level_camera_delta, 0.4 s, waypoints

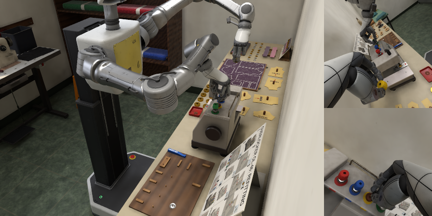R 222 619 1003, 0 100 0, 90 0 -43, 3, tips 17 39 134, 27 58 136, 7 58 135, -11 45 62. L 361 567 1290, 0 100 0, 32 0 95, 13, tips 16 -34 134, 25 -67 135, 7 -61 136, -11 -47 60. Base. Camera 894, -2 55 83, 100 4 0

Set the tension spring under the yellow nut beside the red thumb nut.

R529483546499500499497t501512497i498493497m499495498r500502499 L500500500500500500487t495487496i499507498m500506498r500500500 B500500500
